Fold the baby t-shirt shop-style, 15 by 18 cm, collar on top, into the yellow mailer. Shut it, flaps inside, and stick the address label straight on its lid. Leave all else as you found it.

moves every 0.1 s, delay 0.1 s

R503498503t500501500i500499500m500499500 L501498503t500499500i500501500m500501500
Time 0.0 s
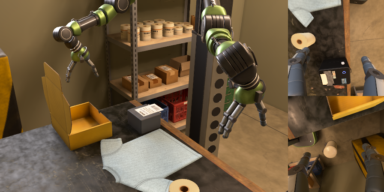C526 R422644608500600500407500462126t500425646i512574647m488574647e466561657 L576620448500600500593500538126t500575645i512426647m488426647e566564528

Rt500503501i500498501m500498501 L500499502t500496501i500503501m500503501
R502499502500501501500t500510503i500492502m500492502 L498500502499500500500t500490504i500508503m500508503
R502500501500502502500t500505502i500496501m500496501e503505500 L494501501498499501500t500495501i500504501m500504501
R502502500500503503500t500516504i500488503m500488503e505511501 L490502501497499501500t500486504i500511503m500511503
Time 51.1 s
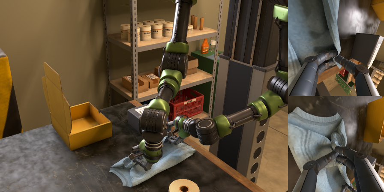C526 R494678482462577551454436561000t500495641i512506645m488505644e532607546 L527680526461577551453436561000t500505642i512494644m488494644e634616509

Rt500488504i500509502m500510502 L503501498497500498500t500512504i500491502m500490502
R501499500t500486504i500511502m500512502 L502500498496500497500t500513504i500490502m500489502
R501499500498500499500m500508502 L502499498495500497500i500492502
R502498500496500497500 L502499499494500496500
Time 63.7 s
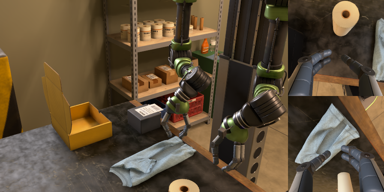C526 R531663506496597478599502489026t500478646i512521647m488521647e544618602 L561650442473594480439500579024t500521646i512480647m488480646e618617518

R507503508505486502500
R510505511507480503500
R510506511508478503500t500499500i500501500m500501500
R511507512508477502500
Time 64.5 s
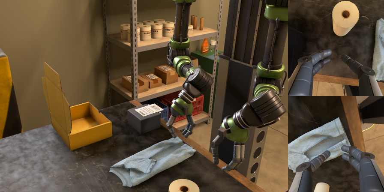C526 R537668512498600492595504532028t500477646i512522647m488522647e542617607 L561650442473594480439500579024t500521646i512480647m488480646e618617518

R508519508507479498500
R507521506506482497500
R505520505505486497500
R504516504503490498500
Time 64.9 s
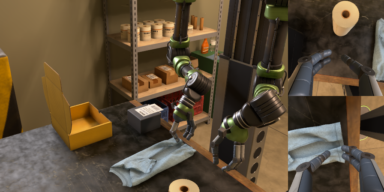C526 R539674514502600500584499554028t500477646i512522647m488522647e542617609 L561650442473594480439500579024t500521646i512480647m488480646e618617518

R502512503502493499500
R502507502
hold
hold
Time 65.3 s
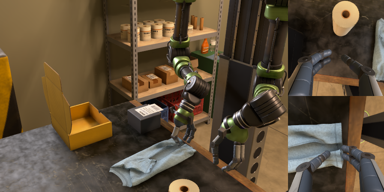C526 R540678515503600503580496560028t500477646i512522647m488522647e542617610 L561650442473594480439500579024t500521646i512480647m488480646e618617518

hold
R500501501
R499503501500500499500
R497505501
R496506501
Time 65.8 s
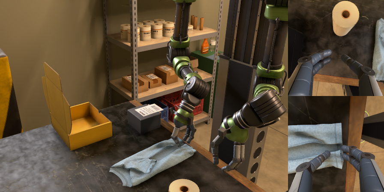C526 R540679515503600503580496560028t500477646i512522647m488522647e542617610 L561650442473594480439500579024t500521646i512480647m488480646e618617518

R496507501501500499500
R496508501
R496508500
R496508500500500499500
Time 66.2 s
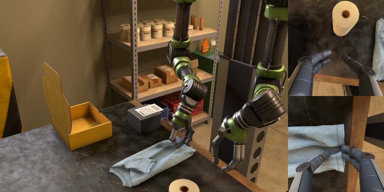C526 R538681515505600504580494560028t500477646i512522647m488522647e543617610 L561650442473594480439500579024t500521646i512480647m488480646e618617518

R497506500500500499500
R497505501
hold
hold
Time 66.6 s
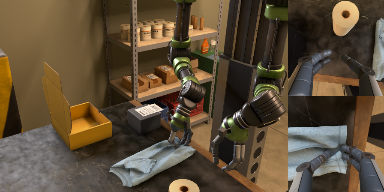C526 R537683515506600503580494560026t500479645i512522647m488522647e544617609 L561650442473594480439500579024t500521646i512480647m488480646e618617518

Rt500497501
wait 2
Rt500501500i500497499m500497499
R499503502501500499500t500507498i500492498m500493498
Rt500516494i500485495m500486495
Rt500524488i500479492m500480492
Rt500523488i500480492m500481492
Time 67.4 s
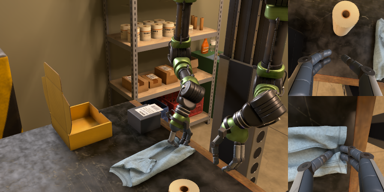C526 R537683515506600504579493560012t500486642i512516645m488515645e544617609 L561650442473594480439500579024t500521646i512480647m488480646e618617518

Rt500512494i500488496m500488496
Rt500507499i500494499m500491498
R500500500t500505499m500492498
Rt500505499i500495499m500492498
Rt500504500i500496499m500493498
R500500500t500503500i500497499m500494498
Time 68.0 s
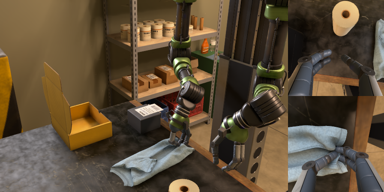C526 R537684515506600504579492560000t500496640i512506643m488509644e544617609 L561650442473594480439500579024t500521646i512480647m488480646e618617518

Rt500505499i500495499m500492498
Rt500504499
R500501500t500506498i500493498m500490497
R500501500501500499500t500509496i500491496m500488495
Rt500512494i500489495m500486494
Rt500514493i500488494m500484493
R499501500t500517490i500485492m500481491
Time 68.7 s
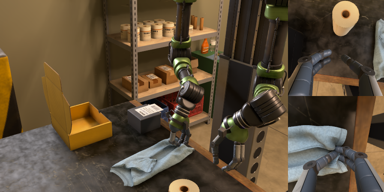C526 R537683515507600505579491560000t500496641i512505644m488509645e544617609 L561650443473594480439500579024t500521646i512480647m488480646e618617518

Rt500520487i500482490m500478489
Rt500521487i500482490
hold
hold
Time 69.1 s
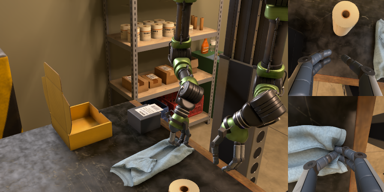C526 R537683515507600505579491560000t500497641i512503643m488509645e544617608 L561650442473594480439500579024t500521646i512480647m488480646e618617518

Rm500477489
Rt500520487m500477488
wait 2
R499499500
R498496500
R497491498
R496487497
R495482496500500499500
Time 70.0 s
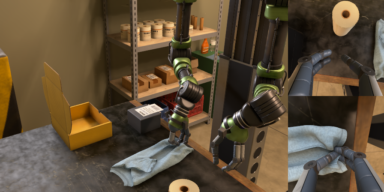C526 R536682515507600505579491560000t500497641i512502643m488509645e544617608 L561650442473594480439500579024t500521646i512480647m488480646e618617518

R494480495
R493479495501500499500
R492479494
R491480493501500499500
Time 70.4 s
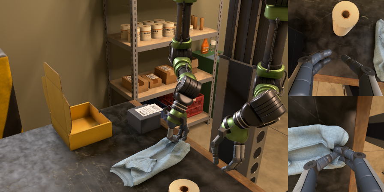C526 R534676513508600505579490560000t500497640i512502643m488509645e545617607 L561650442473594480439500579024t500521646i512480647m488480646e618617518

R490480492501500499500
R488480491501500498500
R486480490502500498500
R484480488502500498500
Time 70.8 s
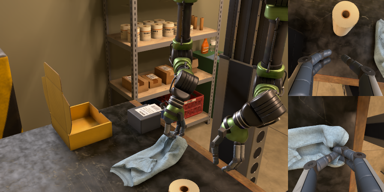C526 R531670510510599507579488560000t500497640i512502643m488509645e546618603 L561650442473594480439500579024t500521646i512480647m488480646e618617518

R483480487502500498500
R483482487502500498500
R483483487502500497500
R481486486503500497500
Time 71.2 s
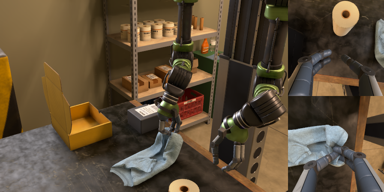C526 R525663506512599509579485560000t500497640i512502643m488509645e546619596 L561650442473594480439500579024t500521646i512480647m488480646e618617518

R480487485503500497500
R478488483503500496500
R477489482503500496500
R477490483503500496500
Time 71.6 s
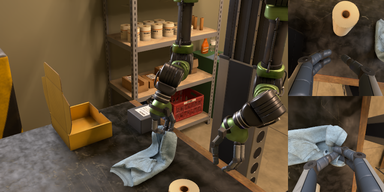C526 R518658501516598512578479559000t500497640i512502643m488509645e544619586 L561650442473594480439500579024t500521646i512480647m488480646e618617518

R478491484503500496500
R483493488
R488494491501500498500
R494497496
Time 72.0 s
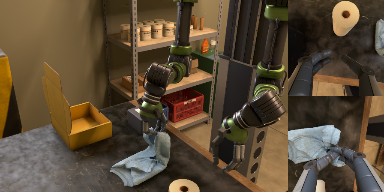C526 R511656495521596516577474558000t500498640i512501643m488509645e540618576 L561650442473594480439500579024t500521646i512480647m488480646e618617518

R497498499
hold
hold
hold
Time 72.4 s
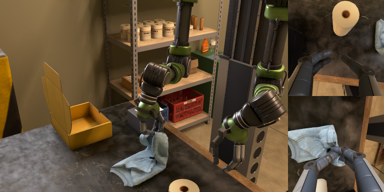C526 R509655494522596516577473558000t500498640i512501643m488509645e539617574 L561650442473594480439500579024t500521646i512480647m488480646e618617518

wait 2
R498501499501500499500
R495502496
R489504492502500498500
R485506489502500497500
R481508486503500496500
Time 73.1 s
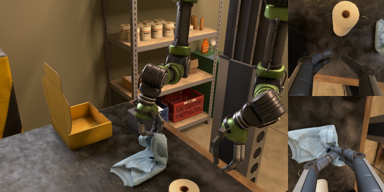C526 R508656492523596517576471558000t500498640i512501643m488509645e538617572 L561650442473594480439500579024t500521646i512480647m488480646e618617518

R480509485503500496500
R480509484503500496500
R480510485503500496500
R481511486502500496500
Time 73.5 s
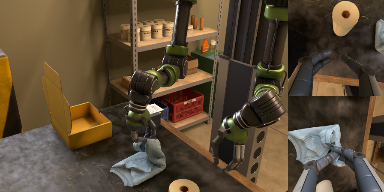C526 R501659487528594521575465557000t500498640i512501643m488509645e533614563 L561650442473594480439500579024t500521646i512480647m488480646e618617518

R483512488502500496500
R484514488503500496500
R484516488503500496500
R485516488503500496500
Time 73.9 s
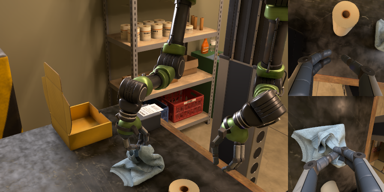C526 R495663482533591524573459555000t500498640i512501643m488509645e528611556 L561650442473594480439500579024t500521646i512480647m488480646e618617518

R486515490502500496500
R489511493502500497500
R493508495
R496504498
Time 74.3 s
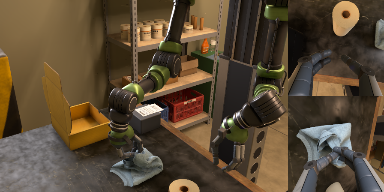C526 R490668478537589528570454554000t500498640i512501643m488509645e523606549 L561650442473594480439500579024t500521646i512480647m488480646e618617518

hold
hold
hold
hold
hold
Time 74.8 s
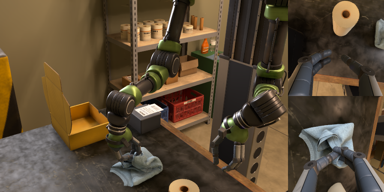C526 R489669478537588528570453554000t500498640i512501643m488509645e522605547 L561650442473594480439500579024t500521646i512480647m488480646e618617518

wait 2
R500502500
R498504499
R497507498
R495509498
R495509497
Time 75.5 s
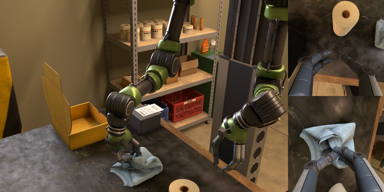C526 R489671477538588528570453554000t500498640i512501643m488509645e521605547 L561650442473594480439500579024t500521646i512480647m488480646e618617518

R495508497i500486492
R496506498t500513493i500491495m500483492
R497504499499500501500t500498501i500504501m500495498
R499502500498500502500t500488505i500512504m500504501
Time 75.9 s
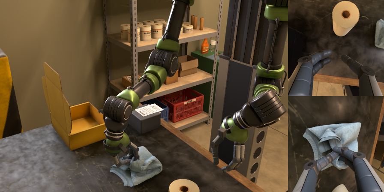C526 R487674476538588528570453554000t500498640i512501643m488509645e520603545 L561650442473594480439500579024t500521646i512480647m488480646e618617518

R499500500498500503500t500486505i500512503m500506501
R500499500497500504500t500484504i500511502m500509501
R499499500497500504500t500493502i500506501m500505501
R499499500496500505500t500496500i500505500m500504500
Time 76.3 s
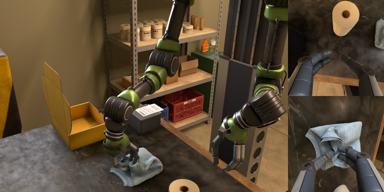C526 R486674475535590526571456554012t500484645i512513646m488514646e520604545 L561650442473594480439500579024t500521646i512480647m488480646e618617518

R499498500496500505500t500497500i500505501m500504500
R499498500495500506500m500504500
R500498501495500506500t500497500i500504500m500504500
R500497501495500507500t500497500i500504500m500504500
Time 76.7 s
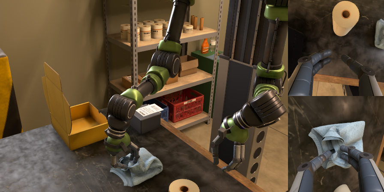C526 R485674475530593522574463556023t500479646i512519647m488519647e523606548 L561650442473594480439500579024t500521646i512480647m488480646e618617518

R501496501495500507500
R502494501495500507500
R503492502494500507500
R504489503494500508500
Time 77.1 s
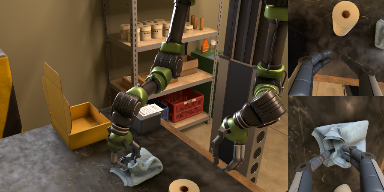C526 R485673475522596517577472558029t500476646i512523647m488523647e526609553 L561650442473594480439500579024t500521646i512480647m488480646e618617518

R505486505493500509500
R506483505493500509500
R507483505494500508500
R506485504495500506500
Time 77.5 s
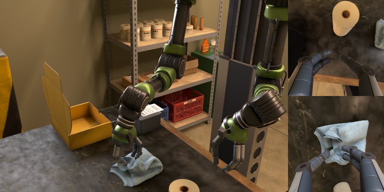C526 R486669475512599509579485560030t500476646i512523647m488523647e530612559 L561650442473594480439500579024t500521646i512480647m488480646e618617518

R504489503497501505500
hold
R501497502499500501500
hold
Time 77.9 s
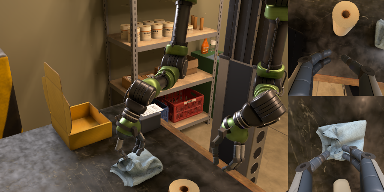C526 R488665476506600504580493560030t500476646i512523647m488523647e533614563 L561650442473594480439500579024t500521646i512480647m488480646e618617518

hold
hold
R501500500t500498500i500502500m500502500
R502500498t500496500i500504500m500503500
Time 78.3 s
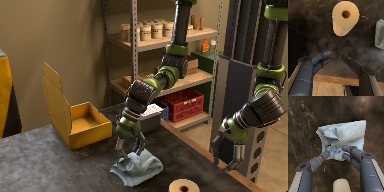C526 R488665476506600504580493560030t500476646i512523647m488523647e533614564 L561650442473594480439500579024t500521646i512480647m488480646e618617518

R503500496t500496500i500504500m500504500
R504501494
R505502494500500501500t500496500i500504500m500504500
R506502494
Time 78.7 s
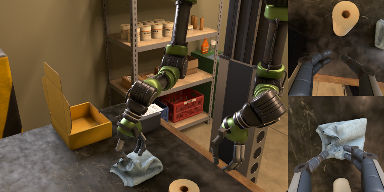C526 R489665475506600504579493560038t500472646i512527647m488527647e533614563 L561650442473594480439500579024t500521646i512480647m488480646e618617518

R505502495t500496500i500504500m500504500
R504503495
R502504497
R501506499
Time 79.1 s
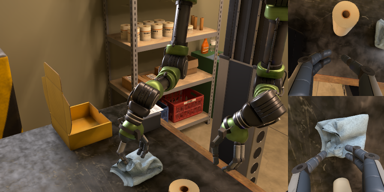C526 R490667472505600504580493560046t500468646i512531647m488531647e533614561 L561650442473594480439500579024t500521646i512480647m488480646e618617518

R501508500
R501509500
R501510500
R501510501
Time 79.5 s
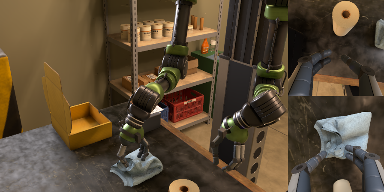C526 R490669472505600504580493560047t500468646i512531647m488532647e533613561 L561650442473594480439500579024t500521646i512480647m488480646e618617518

R501509501
R501507501
hold
hold
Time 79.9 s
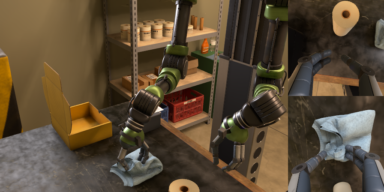C526 R491673472505600504580493560047t500468646i512531647m488532647e533613561 L561650442473594480439500579024t500521646i512480647m488480646e618617518

hold
Rt500505500i500495500m500495500
Rt500506500i500494500
Rt500506500i500494500m500495500
Rt500506500i500494500m500494500
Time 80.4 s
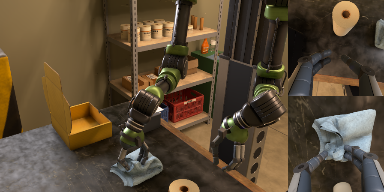C526 R491673472505600504580493560038t500472646i512527647m488528647e533613561 L561650442473594480439500579024t500521646i512480647m488480646e618617518

Rt500506500i500494500m500495500
Rt500506500i500494500m500495500
Rt500506500i500494500m500495500
Rt500506500i500494500m500495500
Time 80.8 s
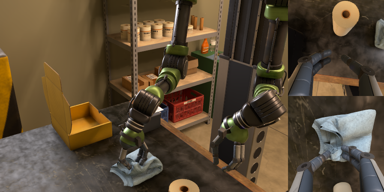C526 R491673472505600504580493560025t500479646i512520647m488522647e533613561 L561650442473594480439500579024t500521646i512480647m488480646e618617518

Rt500506500i500494500m500495500
Rt500506500i500494500m500494500
Rt500506500i500494500m500494500
Rt500506500i500494500m500494500
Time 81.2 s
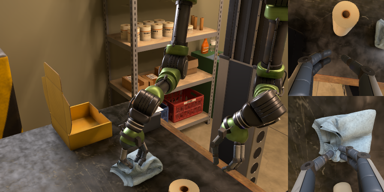C526 R491673472505600504580493560011t500486646i512513647m488516647e533613561 L561650442473594480439500579024t500521646i512480647m488480646e618617518

Rt500506500i500494500m500494500
Rt500506500i500494500m500494500
Rt500506500i500494500m500494500
Rt500506499i500493499m500494499
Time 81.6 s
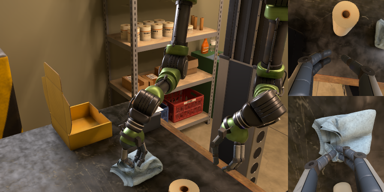C526 R491673472505600504580493560000t500493646i512508648m488509647e533613561 L561650442473594480439500579024t500521646i512480647m488480646e618617518

Rt500506499i500493499m500493499
Rt500503498m500492499
Rt500503498i500496498
Rt500516492i500486493m500489494
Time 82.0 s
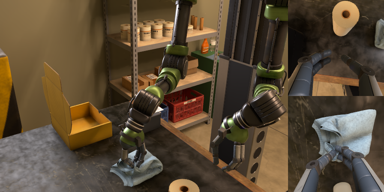C526 R491673472505600504580493560000t500492647i512505649m488506648e533613561 L561650442473594480439500579024t500521646i512480647m488480646e618617518

Rt500528484i500478488m500481489
Rt500536475i500471482m500474483
Ri500473484
Rt500532477i500478486m500473484
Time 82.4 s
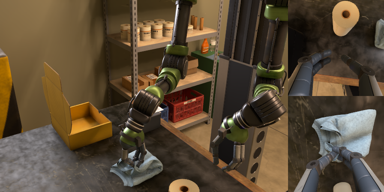C526 R491673472505600504580493560000t500497645i512498645m488506647e533613561 L561650442473594480439500579024t500521646i512480647m488480646e618617518

Rt500531478
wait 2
R500499499502500500500
R499499496503500499500
R499500492505500499500
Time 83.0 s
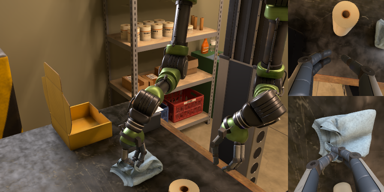C526 R491673472505600505580493560000t500497645i512496644m488506647e533613560 L561650442473594480439500579024t500521646i512480647m488480646e618617518

R499501489507500498500
R499500487509501498500
R499500488509501498500
R499500489509501498500
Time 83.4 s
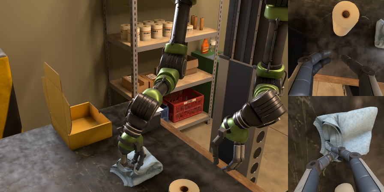C526 R490673468508599514580486559000t500497645i512496644m488506647e531610553 L561650442473594480439500579024t500521646i512480647m488480646e618617518

R500502490508500499500
R500503490508500499500
R500504490508501499500
R499505491508501500500
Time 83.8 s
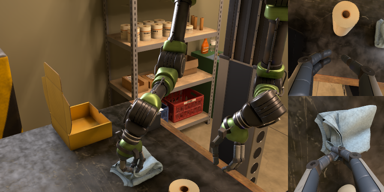C526 R490674464509597523580479557000t500497645i512496644m488506647e528604543 L561650442473594480439500579024t500521646i512480647m488480646e618617518

R499505492507501500500
R500504494506500500500
R500502496504500500500
hold
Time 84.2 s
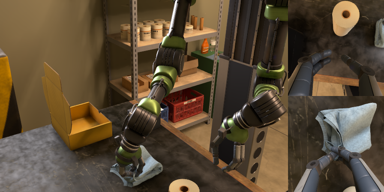C526 R490676461510594531580474554000t500497645i512496644m488506647e526597534 L561650442473594480439500579024t500521646i512480647m488480646e618617518

hold
hold
hold
R500500501
hold
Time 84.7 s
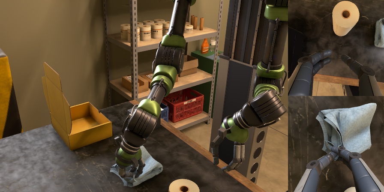C526 R490676461510594533580473554000t500497645i512496644m488506647e525596531 L561650442473594480439500579024t500521646i512480647m488480646e618617518

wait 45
R501499502
R502499504
R502499506499500499500
R503499508
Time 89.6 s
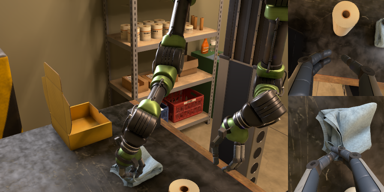C526 R490676461510594533580473554000t500497645i512496644m488506647e525596532 L561650442473594480439500579024t500521646i512480647m488480646e618617518

R503499509499500499500
R504500509499500499500
R503499508498500499500
R503500507t500530479m500473485
